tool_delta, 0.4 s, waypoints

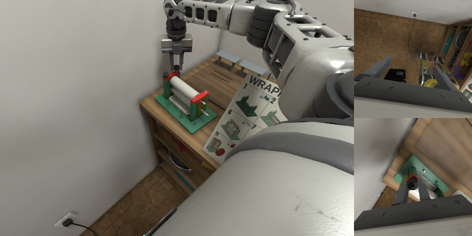R -2 365 567, 1 100 -1, 100 -1 6, 24. L -379 192 -103, 0 100 0, 77 0 64, 110. Base. Head -40 51. Camera 1340, 0 78 63, 100 0 0

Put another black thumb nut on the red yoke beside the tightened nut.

R500500506500500549492 L500500500 B500500500
